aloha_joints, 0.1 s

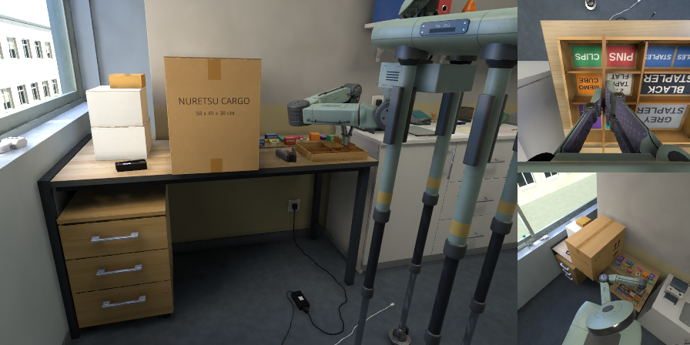R joints -33 84 79 121 -92 -103 -70, 591 -182 821, -2 1 -100, 30 95 0, 3. Torso joints 603. Base. Camera -506 1015 1194, 80 -50 -33, -52 -85 2
[-0.574, 1.469, 1.385, 2.110, -1.600, -1.791, -1.230, 0.03, 0.603, 0.000, 0.000, 0.000]

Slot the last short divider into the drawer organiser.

[-0.575, 1.464, 1.391, 2.113, -1.593, -1.788, -1.229, 0.00, 0.603, 0.000, 0.000, 0.000]
